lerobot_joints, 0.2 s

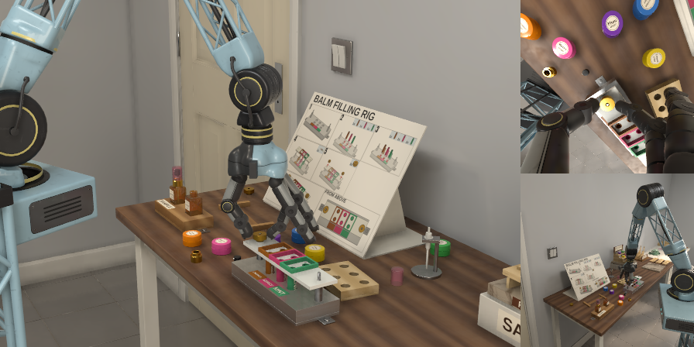R joints 14 26 -34 132 30 28 -12, 399 -327 896, 1 -2 -100, 50 -87 2, 26, tips 0 -25 176, 30 102 173, 0 24 178, -30 101 175. Torso joints 482. Base. Camera -732 -1222 1452, 75 59 -30, 62 -79 0
{"j1.pos": 14.2, "j2.pos": 25.6, "j3.pos": -33.9, "j4.pos": 132.3, "j5.pos": 30.0, "j6.pos": 28.1, "j7.pos": -12.0, "grip.pos": 17, "thumb_x.pos": 0.0, "thumb_y.pos": -25.4, "thumb_z.pos": 175.7, "index_x.pos": 30.3, "index_y.pos": 102.4, "index_z.pos": 173.3, "middle_x.pos": 0.0, "middle_y.pos": 23.9, "middle_z.pos": 177.5, "ring_x.pos": -30.3, "ring_y.pos": 100.6, "ring_z.pos": 174.9, "t1.pos": 481.7, "forward.pos": 0.0, "left.pos": 0.0, "turn_left.pos": 0.0}

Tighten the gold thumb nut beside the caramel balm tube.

{"j1.pos": 14.2, "j2.pos": 25.6, "j3.pos": -33.8, "j4.pos": 132.3, "j5.pos": 30.0, "j6.pos": 28.1, "j7.pos": -12.1, "grip.pos": 26, "thumb_x.pos": 0.0, "thumb_y.pos": -33.4, "thumb_z.pos": 175.7, "index_x.pos": 30.3, "index_y.pos": 115.4, "index_z.pos": 165.3, "middle_x.pos": 0.0, "middle_y.pos": 30.9, "middle_z.pos": 177.5, "ring_x.pos": -30.3, "ring_y.pos": 108.6, "ring_z.pos": 169.9, "t1.pos": 481.7, "forward.pos": 0.0, "left.pos": 0.0, "turn_left.pos": 0.0}
